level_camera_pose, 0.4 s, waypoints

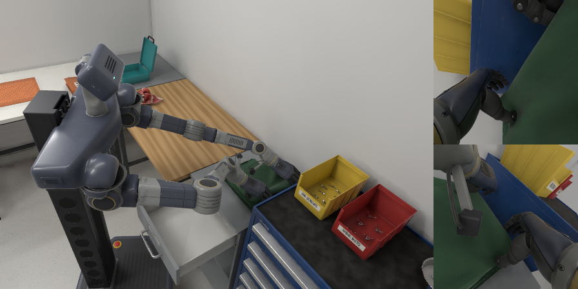R 266 996 865, 27 96 6, 92 -24 -30, 65, tips 13 2 123, 21 83 125, 4 81 126, -13 82 122, -28 85 110. L 427 996 967, 56 81 17, -58 24 78, 64, tips 13 -2 123, 21 -81 126, 4 -82 125, -13 -82 122, -28 -84 110. Base. Camera 1857, 5 63 77, 100 -8 0
R566749466527596506592476470065t500500500i500500500m500500500r500500500l500500500 L607749492556581517442524578064t500500500i500500500m500500500r500500500l500500500 B500500500

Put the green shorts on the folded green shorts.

R567745466528596505591476468065t502502501i500501500m500501500r500501500l500501500 L607745491555582518441523578067t505500501i500499500m500499500r500499500l500499500
